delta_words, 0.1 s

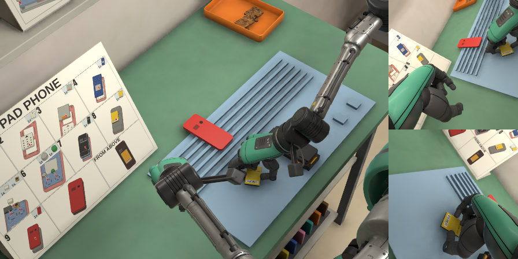R 128 1168 804, 0 100 0, -98 0 18, 17, tips 17 24 106, 17 69 108, 6 43 69, -10 40 61, -21 40 55. L -34 1040 671, 0 100 -1, 17 -1 -98, 18, tips 15 -24 124, 16 -69 125, 7 -44 75, -10 -40 66, -21 -39 59. Base. Camera 1180, -1 78 63, 100 1 0

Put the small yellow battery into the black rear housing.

R up 4 tipaway 0 close 4t500502499i500496499m500500498r500501499l500500499 L right 0 open 1t500500500i500501500m500500500r500500500l500500500 B500500500
